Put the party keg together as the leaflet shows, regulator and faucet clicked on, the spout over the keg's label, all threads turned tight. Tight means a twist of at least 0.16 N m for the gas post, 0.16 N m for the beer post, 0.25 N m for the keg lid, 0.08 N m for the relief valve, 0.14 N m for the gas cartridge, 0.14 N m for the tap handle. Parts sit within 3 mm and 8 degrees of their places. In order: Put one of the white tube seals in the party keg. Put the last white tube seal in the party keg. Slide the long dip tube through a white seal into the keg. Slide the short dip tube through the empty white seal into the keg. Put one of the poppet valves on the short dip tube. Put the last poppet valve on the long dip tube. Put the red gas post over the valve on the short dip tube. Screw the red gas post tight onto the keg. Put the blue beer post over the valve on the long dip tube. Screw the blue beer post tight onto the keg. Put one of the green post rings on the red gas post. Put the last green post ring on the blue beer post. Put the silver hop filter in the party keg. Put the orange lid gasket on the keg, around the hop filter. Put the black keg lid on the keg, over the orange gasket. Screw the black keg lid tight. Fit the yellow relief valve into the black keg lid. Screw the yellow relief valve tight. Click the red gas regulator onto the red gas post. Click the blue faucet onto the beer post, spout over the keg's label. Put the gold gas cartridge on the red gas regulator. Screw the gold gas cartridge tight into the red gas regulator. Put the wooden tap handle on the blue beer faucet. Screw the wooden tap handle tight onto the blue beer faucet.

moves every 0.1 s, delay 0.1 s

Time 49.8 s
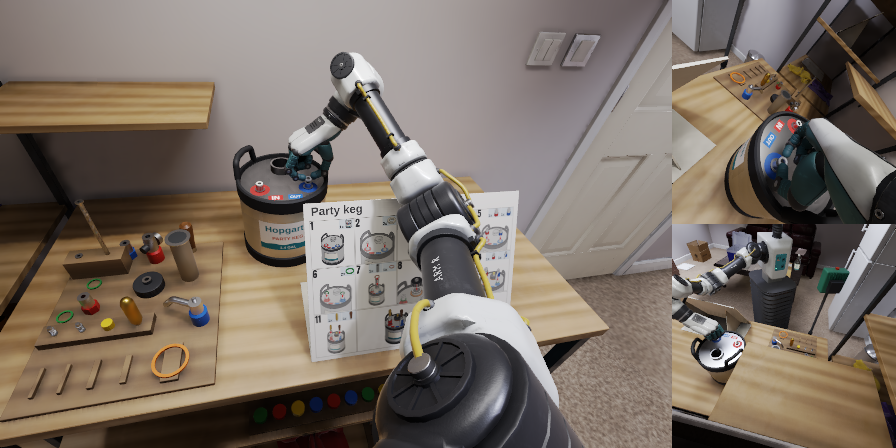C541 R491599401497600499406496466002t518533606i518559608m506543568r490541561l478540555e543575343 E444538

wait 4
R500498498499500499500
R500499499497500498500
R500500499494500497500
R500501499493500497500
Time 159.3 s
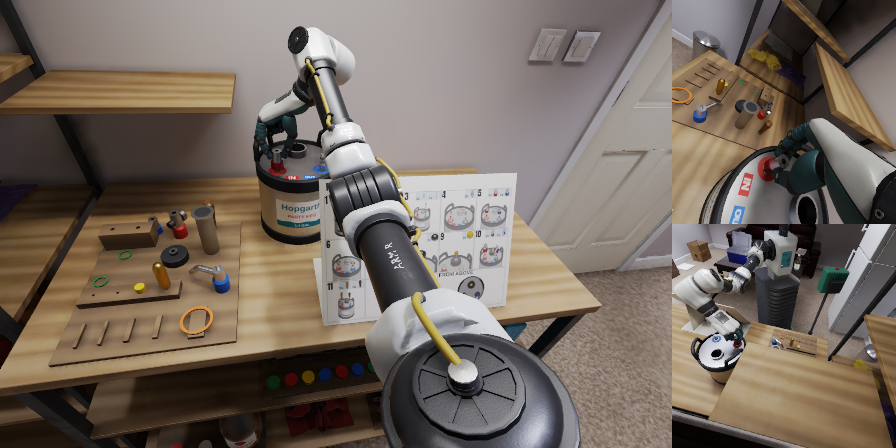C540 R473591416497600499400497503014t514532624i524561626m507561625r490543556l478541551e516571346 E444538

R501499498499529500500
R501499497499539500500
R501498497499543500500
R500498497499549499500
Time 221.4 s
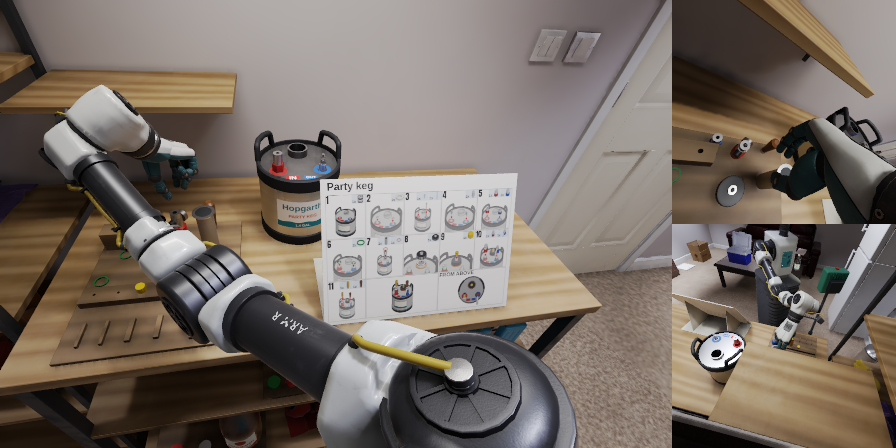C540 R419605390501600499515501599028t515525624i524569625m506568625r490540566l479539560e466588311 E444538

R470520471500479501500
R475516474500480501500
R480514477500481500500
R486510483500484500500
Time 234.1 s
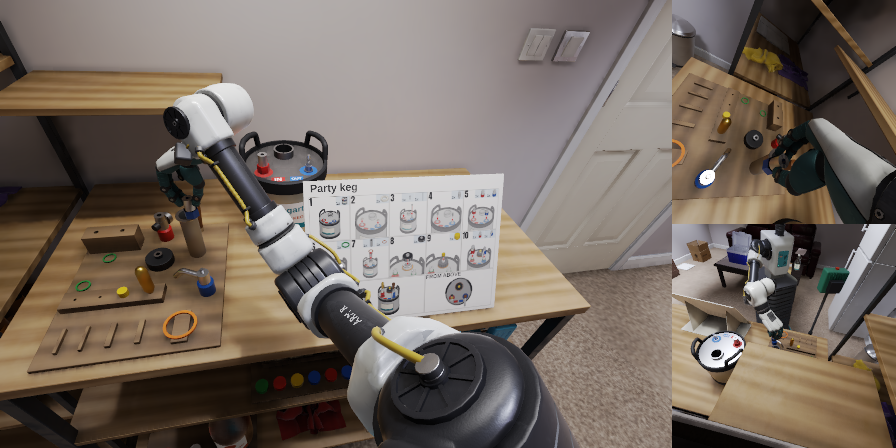C540 R436600383501600504402500520014t515533624i524562625m506562626r490542559l478541553e501599330 E444538

R548476528500497500500
R548475527500497500500
R546475527500496500500
R546474527500496500500
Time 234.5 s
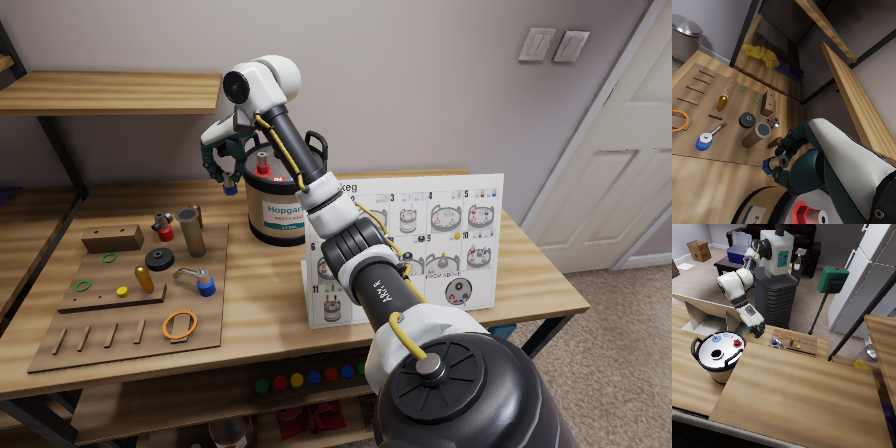C540 R454592394501600504401500516014t515533624i524562625m506562626r490542559l478541553e517589340 E444538

R546474528500496500500
R546474528500495500500
R546475528500495500500
R544477526500495500500
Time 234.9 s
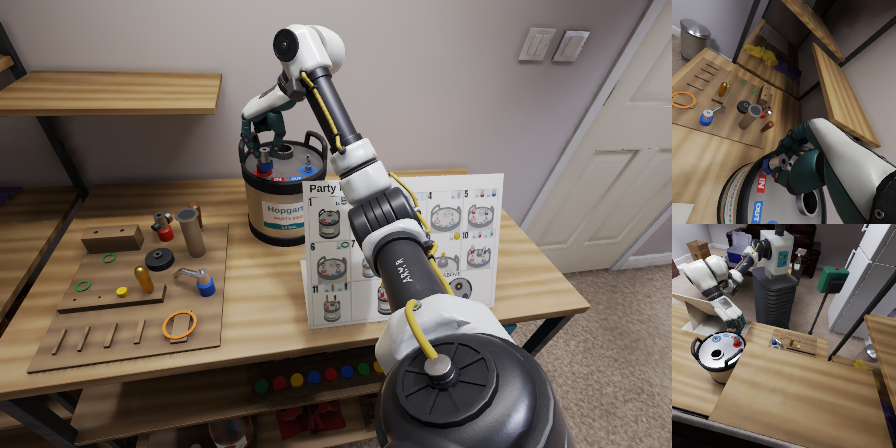C541 R471583406500600504401500510014t515533624i524562625m506562626r490542559l478541553e525578345 E444538

R543480525500495500500
R535488520500495500500
R526497514t501507499m500496498r500500499
R514507506t501507498i499497499l500500499
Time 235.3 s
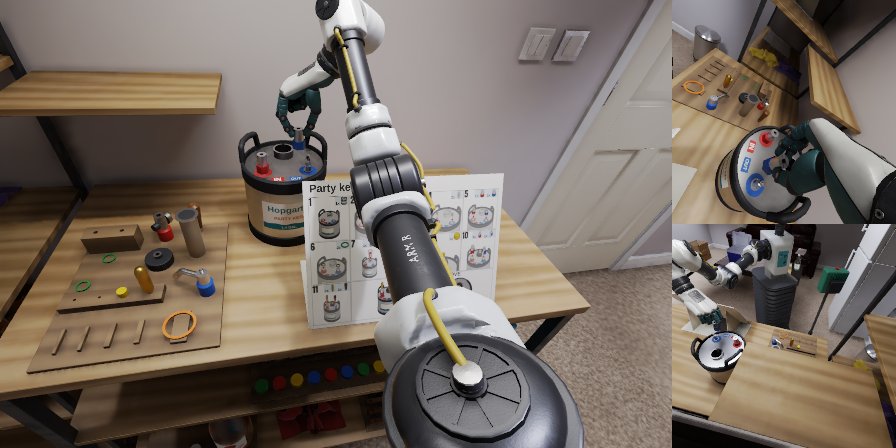C541 R487576416499600503400499503014t515533624i524562625m506562626r490542559l478541553e523564347 E444538

R505511501501500499500r500501498
R501509498t501505499i499498500m500498499r500501499
hold
Rt500505499r500500501l501500501
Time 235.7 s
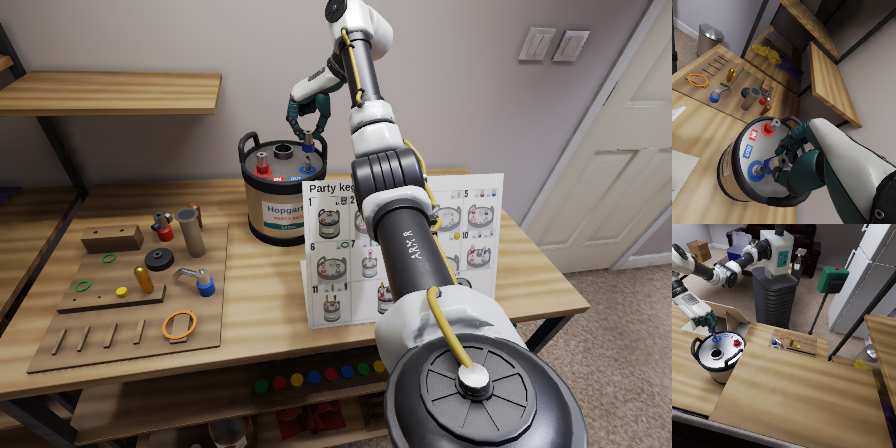C541 R491580418500600503400500502014t516533624i524562625m506561625r490543557l478541552e523564348 E444538

Ri499497499
hold
hold
hold
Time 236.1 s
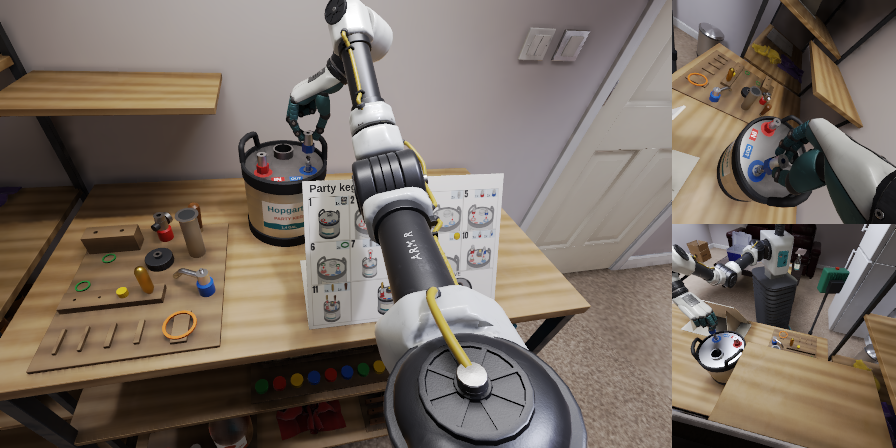C541 R491580418500600503400500502014t516533624i523562625m506561625r490543558l479541553e523564348 E444538

R500499496
hold
hold
hold
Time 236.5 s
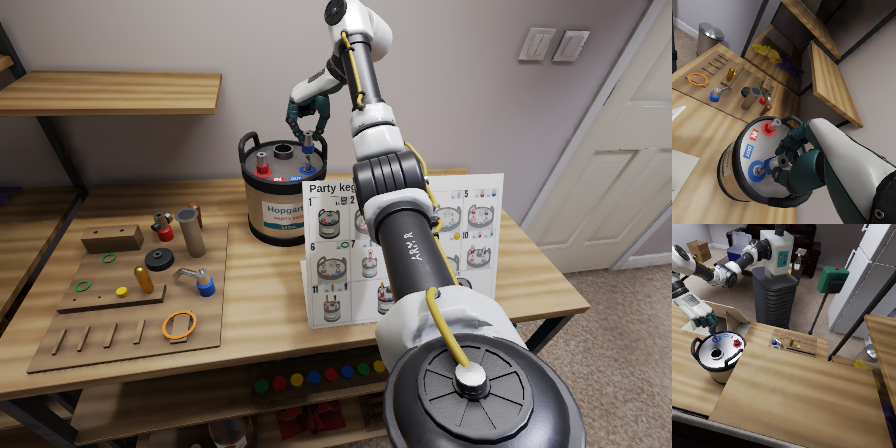C541 R491580418500600503400500502014t516533624i523562625m506561625r490543558l479541553e524565347 E444538

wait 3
R501499497
R501500498499500501500
R502501498t499505498i500497499
R501502498499500502500
R501503498
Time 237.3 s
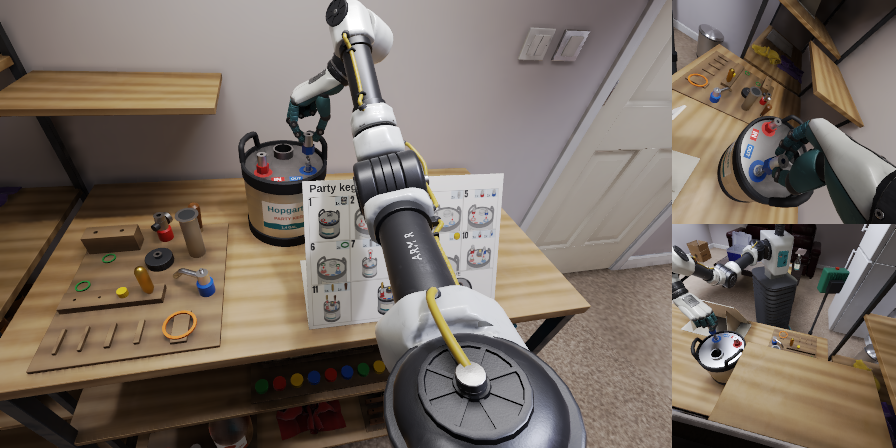C541 R491581418499600502400499502014t515533624i523562625m506561625r490543558l479541553e524564348 E444538

R501503498
R501503497
R501504497
R501504497500500500500
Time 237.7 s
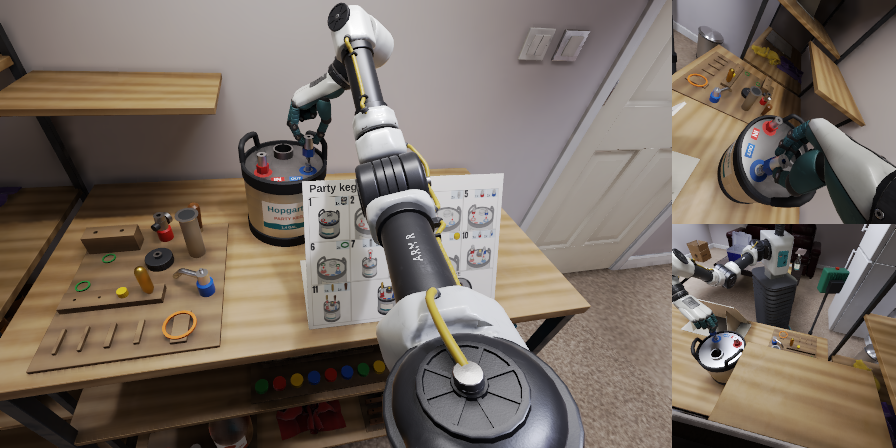C541 R491583418498600502400498502014t515532624i524562625m506562625r490543558l479541553e526566347 E444538

R500504497
R500503497
R500503497
R501503497
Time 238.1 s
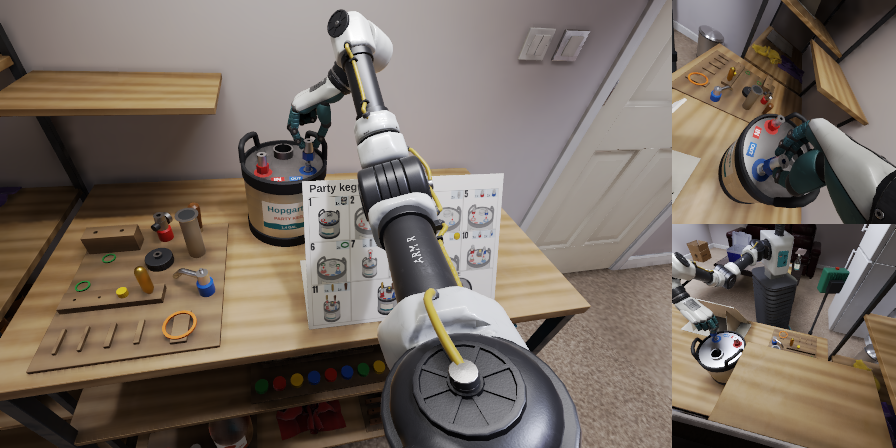C541 R491585418498600502400498502014t515532624i524562625m506562625r490543558l479541553e526567347 E444538

R501504497
R501503498
R500503498
R500503497
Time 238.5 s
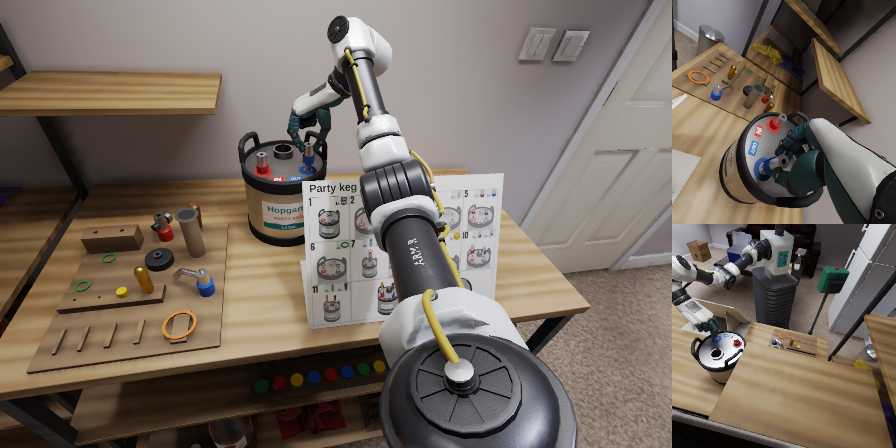C541 R491587418498600502400498502014t515532624i524562625m506562625r490543558l479541553e527568347 E444538

R500504497
R501504497
R501503497
R501503497
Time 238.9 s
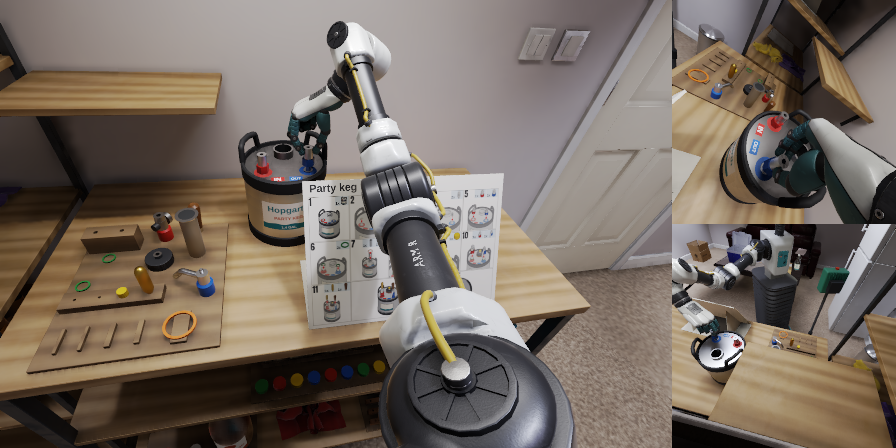C541 R491589418498600502400498502014t515532624i524562625m506562625r490543558l479541553e528569347 E444538

R500503498
R500498497t501507499
Rt501507498m500497499
Rl500500499
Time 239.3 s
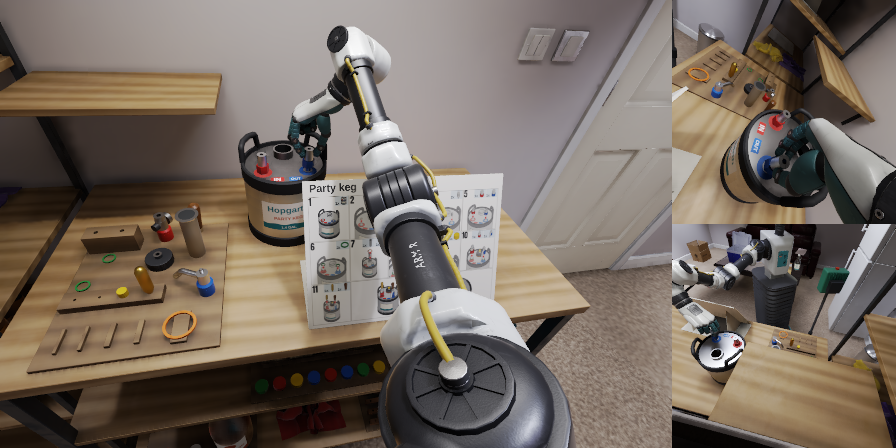C540 R491590418498600502400498502014t514532624i524561625m506561625r490543558l479541553e528570347 E444538

R500498498r500500499
hold
hold
Rt500505499m500497499
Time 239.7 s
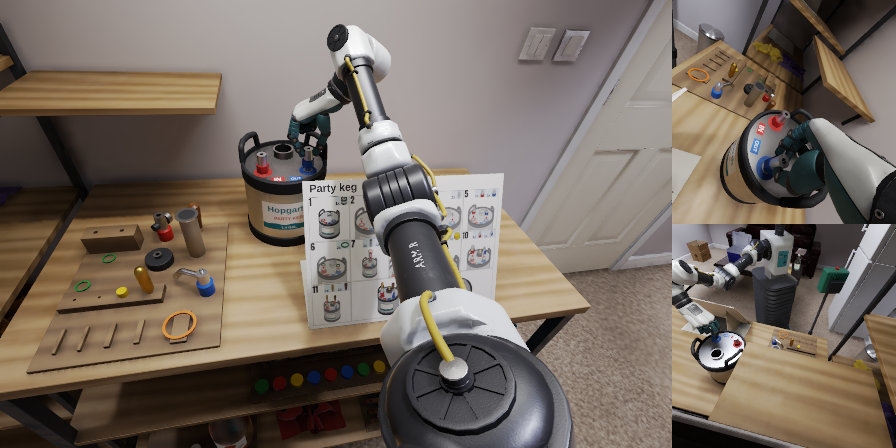C541 R491590418498600502400498502014t515533624i524562625m506561625r490542557l479541552e529570347 E444538

hold
R500499499r499500501l500500501
R500500499
R499500498
